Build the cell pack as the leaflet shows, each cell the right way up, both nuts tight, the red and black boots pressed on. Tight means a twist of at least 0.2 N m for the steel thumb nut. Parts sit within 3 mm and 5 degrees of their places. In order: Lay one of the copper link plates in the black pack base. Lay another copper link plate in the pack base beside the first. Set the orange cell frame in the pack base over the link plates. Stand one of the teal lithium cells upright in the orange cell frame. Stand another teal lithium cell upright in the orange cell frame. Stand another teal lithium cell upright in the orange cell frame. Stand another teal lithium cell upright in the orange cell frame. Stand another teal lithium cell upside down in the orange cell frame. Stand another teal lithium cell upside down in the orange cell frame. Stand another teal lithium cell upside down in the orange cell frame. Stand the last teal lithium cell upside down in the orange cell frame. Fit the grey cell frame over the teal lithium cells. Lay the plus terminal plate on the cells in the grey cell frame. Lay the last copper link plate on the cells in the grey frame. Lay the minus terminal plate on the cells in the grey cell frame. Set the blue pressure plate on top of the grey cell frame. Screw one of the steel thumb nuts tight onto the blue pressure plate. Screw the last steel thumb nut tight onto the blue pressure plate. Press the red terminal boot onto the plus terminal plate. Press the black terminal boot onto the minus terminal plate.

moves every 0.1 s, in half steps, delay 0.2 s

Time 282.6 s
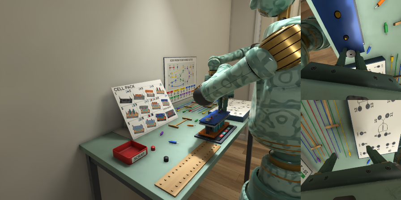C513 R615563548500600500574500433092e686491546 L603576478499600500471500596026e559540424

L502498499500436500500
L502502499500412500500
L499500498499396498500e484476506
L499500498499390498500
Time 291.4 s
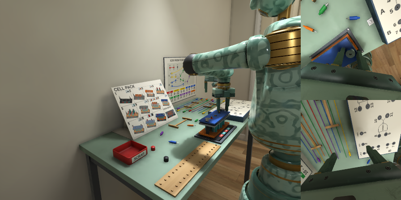C513 R615563548500600500574500433092e686491546 L603576478500600500599500511037e550507432

L499500498500402500500
L499498498500420500500
L502498499500452500500
hold
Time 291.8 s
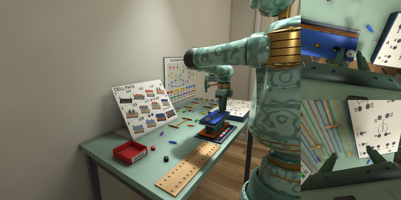C513 R615563548500600500574500433092e686490546 L603576478499600500564500577037e551501433

L500500500
L499500498
hold
hold
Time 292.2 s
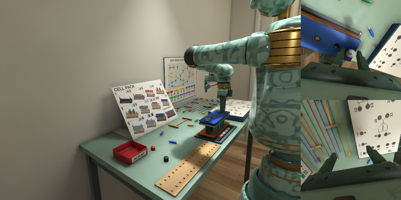C513 R615563548500600500574500433092e686490546 L603576478499600500553500585037e551498434

L502498499500532500463
L500498500500566500500
L500500500499590498500
L501500502502604499500
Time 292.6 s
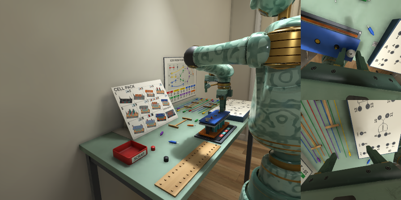C513 R615563548500600500574500433092e686490546 L603576478499600500566500575026e551499433

L501500502502610499500e492538491
L501500502502612499500
L504500502502612499500
L504500502500612497500
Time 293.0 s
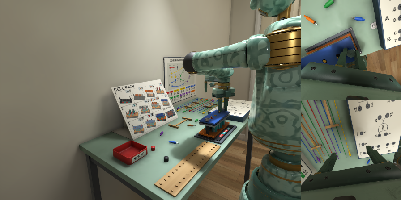C513 R615563548500600500574500433092e686491546 L603576478500600500600500510024e550505432

L504500502500612497500e502538493
L504500502500612497500
L504500502500614497500
L504500499500612497500
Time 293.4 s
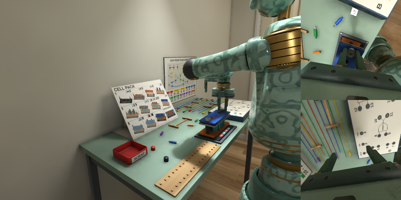C513 R615563548500600500574500433092e686491546 L603576478499600500575500434024e550512431

L504500499500612497500e506534492
L504500499500612497500
L504498499500612497500
L504498499499612498500e509534495
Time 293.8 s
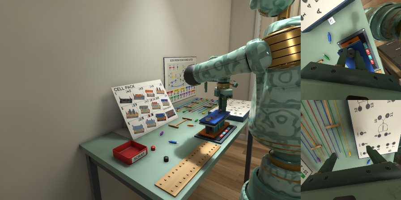C513 R615563549500600500574500433092e686491546 L603576478499600500502500400024e550518429

L504498499499612498500
L503498497502612499500
L503498497502612499500
L502498499502612499500e512530492
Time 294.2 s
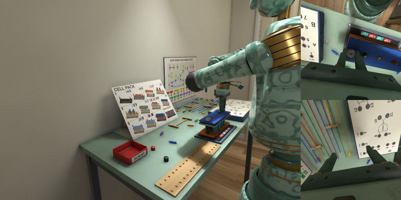C513 R615563549500600500574500433092e686491546 L603576478499600499429499430024e552525428

L502498499500612497500
L499498498500612497500
L499498498502612499500e514530491
L499498498500612500500
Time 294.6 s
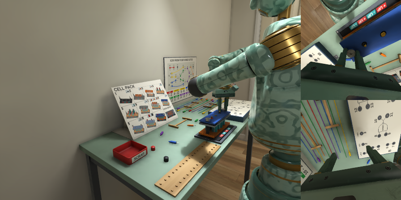C513 R615563548500600500574500433092e686491546 L603576478499600500400499495024e554530427

L499498498500610500500
L499498498502608499500e516530491
L499498498502598499500
L500498500500582500500
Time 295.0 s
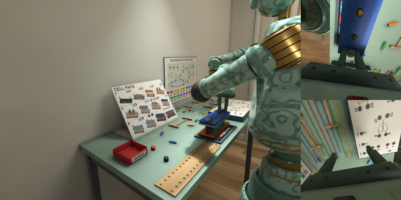C513 R615563548500600500574500433092e686490546 L603576478499600500428500569024e557536425

L500498500500548500500
L500498500500512500513
L500498500500470500500e497498500
L502500499500436500500
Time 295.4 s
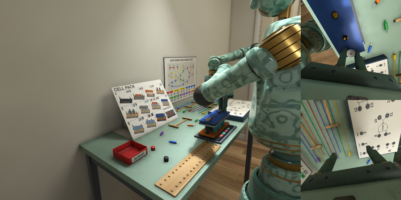C513 R615563548500600500574500433092e686491546 L603576478499600500478500597030e560540424

L502500499500410500500
L502498499500396500500e482474507
L499500498500390500500
L499500498500390500500
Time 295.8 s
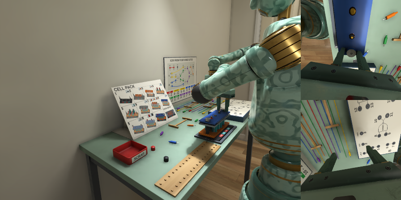C513 R615563548500600500574500433092e686491546 L603576478499600500441500581037e558537425

L500498500500388500500e487474506
L502498499500388500500
L502500499499388498500
L502500499499388498500e490474506
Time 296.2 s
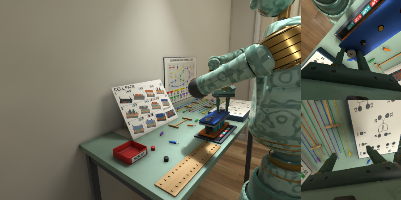C513 R615563548500600500574500433092e686491546 L603576478499600500400499502037e554532426

L502498499498388501500
L502498499498390501500
L500500500500390500500e493476504
L499500498500388500500
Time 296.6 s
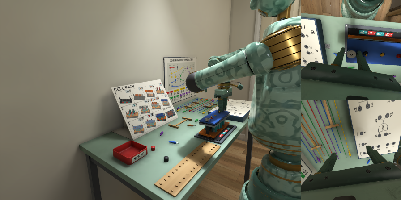C513 R615563548500600500574500433092e686491546 L603576478499600500430499428037e552525428

L500498497500388500500
L502498499500390500500e495474507
L502498499498388501500
L500500500497388500500
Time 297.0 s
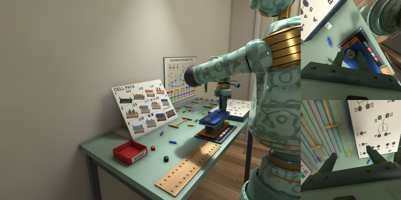C513 R615563548500600500574500433092e686491546 L603576478500600500505500400037e550519429

L500500500500390500500e497474505
L499500498500388500500
L502498499500388500500
L502498499500388500500e500472506
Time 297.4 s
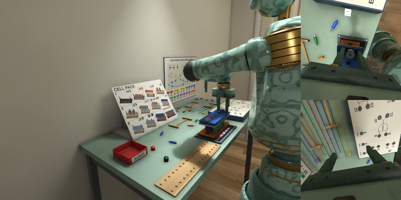C513 R615563548500600500574500433092e686491546 L603576478500600500576500435037e550513430

L502498499500388500500
L500500500500388500500
L500500500500390500500
L502498499500392500500e504472505
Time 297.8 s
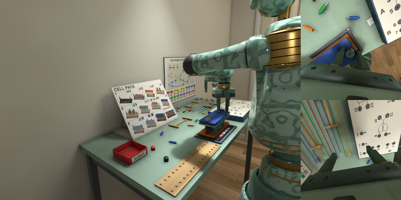C513 R615563548500600500574500433092e686491546 L603576478500600500599500512037e550507432

L500498497499402498500
L499498498499418498500
L499500498500452500500
hold
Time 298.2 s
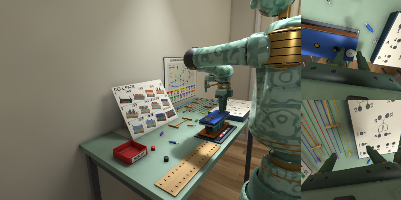C513 R615563548500600500574500433092e686490546 L603576478500600500564500577037e551501433

hold
hold
L500500500500532500463
L500500500500566500500
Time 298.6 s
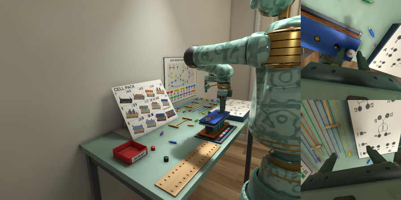C513 R615563548500600500574500433092e686490546 L603576478500600500553500585037e551499433

L502498499500592500500
L503498500500606500500e495536494
L503498500500612500500
L503498500502612499500
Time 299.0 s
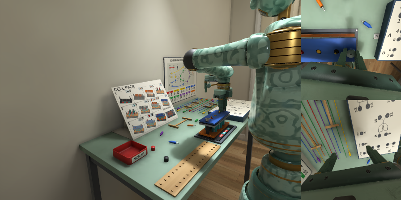C513 R615563548500600500574500433092e686490546 L603576478500600500588500548024e550502433

L503498500500614497500
L504498502500614497500
L504498502500614497500
L506498500500614497500e504536492
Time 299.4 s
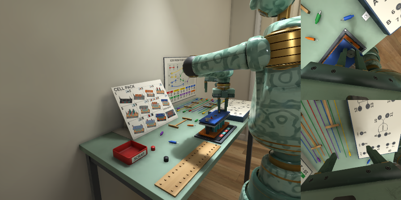C513 R615563548500600500574500433092e686491546 L602576478499600500595500468024e550509431

L506498500500612497500
L504498499500612497500
L504498499500614497500
L504498499500614497500e505534493
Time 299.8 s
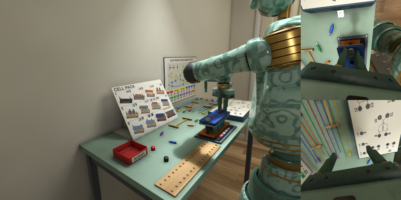C513 R615563548500600500574500433092e686490546 L603576478499600500540500408024e550515430

L504498499500614497500
L504498499499614498500
L503498497499614498500e509532492
L502498499499610498500
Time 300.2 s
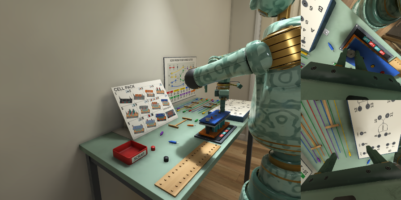C513 R615563548500600500574500433092e686491546 L603577478499600500459500409024e551522429

L502498499499600498500
L502498499499584498500
L502498499499558498500
L500498497500536500500
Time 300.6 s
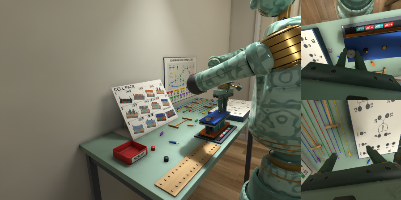C513 R615563548500600500574500433092e686491546 L603577478499600500408499462024e553527427

L500498497500522500500
L500498497499516498500
L500498497499512498500
L499498498500510500500
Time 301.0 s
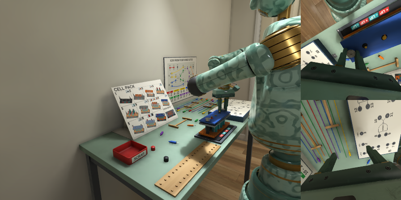C513 R615563549500600500574500433092e686491546 L603577478499600500401499487024e554529427

L499498498500510500500e503508497
L499498498499512498500
L499498498500522500500
L499498498500530500500
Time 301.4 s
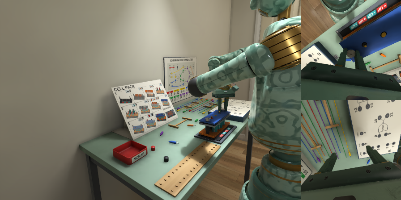C513 R615563548500600500574500433092e686491546 L603577478499600500400499495024e554530427

L499498498500534500500
L499498498500534500500
L499498498500526500500
L499498498500516500500
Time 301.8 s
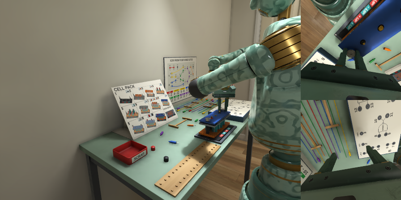C513 R615563548500600500574500433092e686491546 L603577478499600500401499517024e555532426

L499498498500512500500
L499498498500512500500
L499498498500512500500
L499498498500512500500
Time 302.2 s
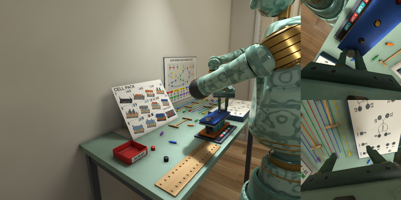C513 R615563548500600500574500433092e686491546 L603577478499600500404499529024e555533426

L499498498500520500500
L499498498500528500500
L499498498500526500500e505512496
L499498498500518500500
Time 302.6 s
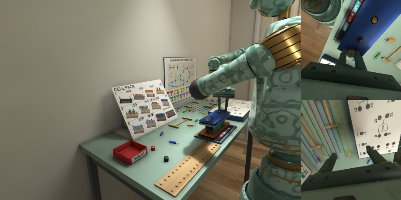C513 R615563548500600500574500433092e686491546 L603577478499600500409499541024e555533426

L499498498500512500500
L499498498500512500500
L499498498500512500500
L499498498500514500500
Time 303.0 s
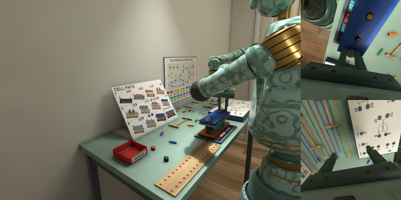C513 R615563548500600500574500433092e686491546 L603577478499600500414499551024e556535426

L499498498500522500500
L499498498500528500500
L499498498500524500500
L499498498500518500500
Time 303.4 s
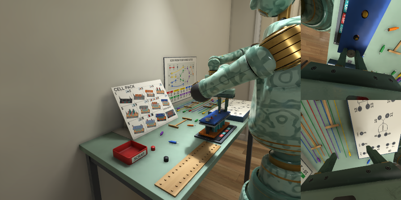C513 R615563548500600500574500433092e686491546 L603577478499600500422499563024e557536425

L497498500500514500500
L497498500500514500500
L500500500500496500500
hold
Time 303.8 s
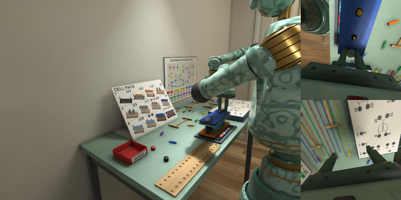C513 R615563548500600500574500433092e686491546 L603577478499600500430500572024e557536425

hold
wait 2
L502500499500504500500
L502500499500512500500
L502500499500518500500
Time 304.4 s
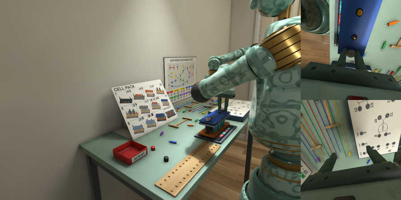C513 R615563548500600500574500433092e686491546 L603577478499600500429500570024e557536425

L502500499500518500500
hold
hold
hold
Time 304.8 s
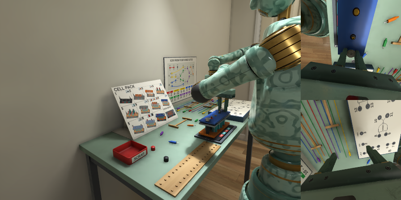C513 R615563548500600500574500433092e686491546 L603577478499600500435500576024e557537425

L500500500500504500514
hold
hold
hold
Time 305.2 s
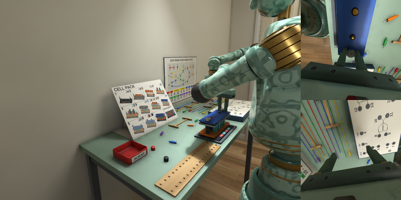C513 R615563548500600500574500433092e686491546 L603577478499600500437500578037e557537425

L500488497
L500470497
L489462493500496500500
L477470485500492500500
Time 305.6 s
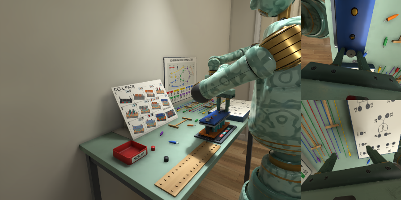C513 R615563548500600500574500433092e686491546 L603576478499600500438500578038e557536425

L457484474500488500500
L436496462500482500500e450500450
L420502452500476500500e445506434
L412506446500472500500
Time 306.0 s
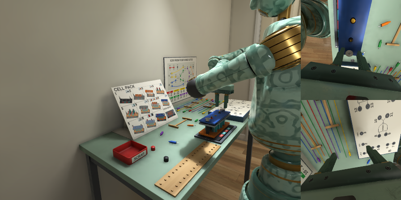C513 R615563548500600500574500433092e686491546 L598570475499600500434499575038e551531424

L408506444499472498503
L408506444497474500500
L407506445498474501500
L408504447500472500500e466504413
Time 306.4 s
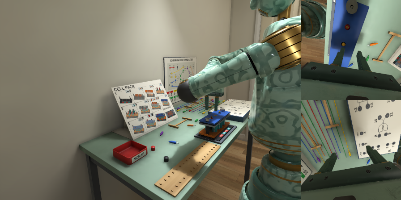C513 R615563548500600500574500433092e686491546 L580571465500600501421499561040e538532408

L410506446500472500500e473506413
L410506446498472501500e480500415
L410506446498474501500
L408504444500474500500
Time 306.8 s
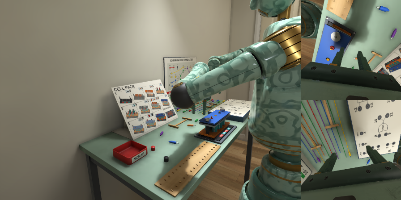C513 R615563548500600500574500433092e686491546 L560572453500600501410500544041e530532389

L408506444500472500500
L408506447498472501500
L408506447498474501503
L408504447500474500500
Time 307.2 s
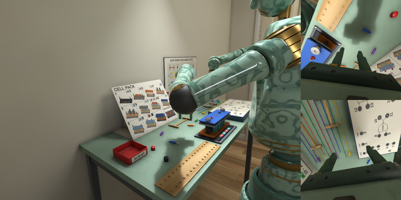C513 R615563548500600500574500433092e686491546 L540573442500600501403500525041e528531372

L410504446500472500500
L408506444500472500500e505498456
L412510449500474500500
L420516452498476501500
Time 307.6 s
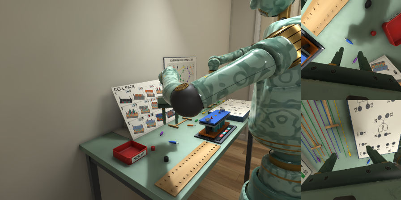C513 R615563548500600500574500433092e686491546 L523574432500600500400500508044e528529359

L436528462500482503500
L460550474501488502500
L478556487501494502500
L492550496
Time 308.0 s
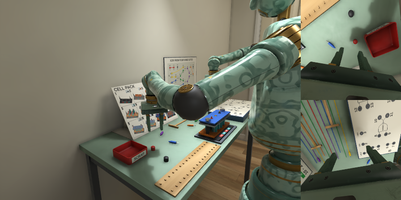C513 R615563548500600500574500433092e686491546 L503578421501600500401500487044e529529354

L500532500
hold
L501502502
hold
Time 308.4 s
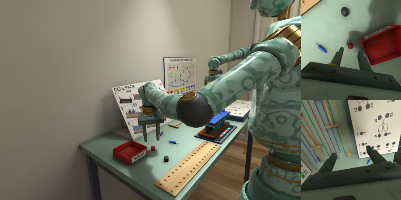C513 R615563548500600500574500433092e686491546 L500588419500600500401500485044e531534354

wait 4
L503498500500498500500
hold
L500498500
hold
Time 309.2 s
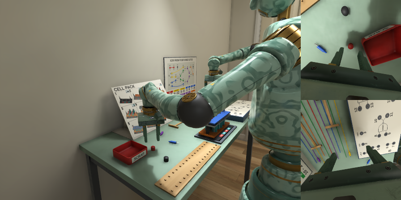C513 R615563548500600500574500433092e686491546 L501589419500600500401500484044e531534354

hold
L502514496500500500497
L504530492499498498494
L504536492
L502532496500500500492
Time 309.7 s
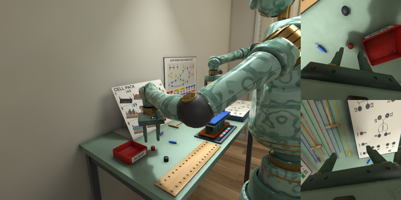C513 R615563548500600500574500433092e686491546 L500589419500600500401500484044e532535354

L502526499
L502522499
L502512499
hold
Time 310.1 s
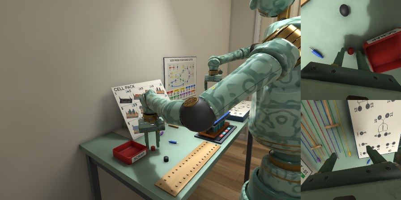C513 R615563548500600500574500433092e686491546 L501597418501600500401501484036e533538354

hold
L500500500500500500464
hold
hold
hold
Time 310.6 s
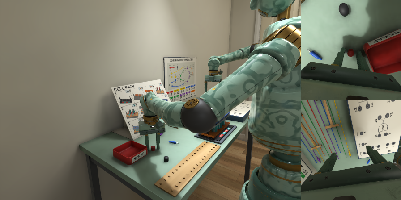C513 R615563548500600500574500433092e686491546 L501598418500600500401500484036e534538354

L502498499
hold
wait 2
L503476500
L508450504
